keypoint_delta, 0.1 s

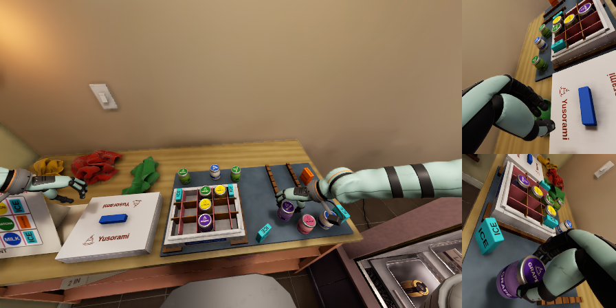R 200 506 263, -1 100 0, -90 -1 44, 42, tips 13 10 105, 18 64 105, 3 64 105. L -493 442 260, 0 100 0, -75 0 -66, 15, tips 13 -25 104, 18 -53 106, 3 -54 105. Base. Camera 645, 0 69 72, 100 -1 0

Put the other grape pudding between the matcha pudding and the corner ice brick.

R470459506485500504513500495t501523496i499485497m501492498 L500500500503499503496499497t500501500i500499500m499500500 B500500500
